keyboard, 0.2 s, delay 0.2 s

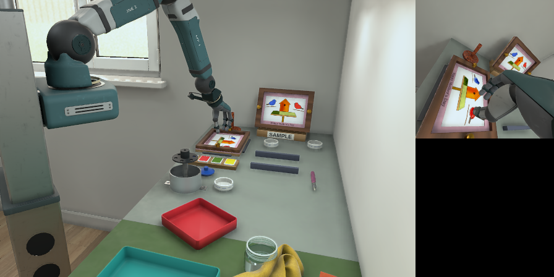R 59 422 1305, 0 100 1, 69 -1 72, 28, tips 15 25 124, 24 69 126, 6 69 125. Base. Camera 507, 0 34 94, 100 0 0

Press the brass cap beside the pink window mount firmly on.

> a4 f5 s15 e1 x1
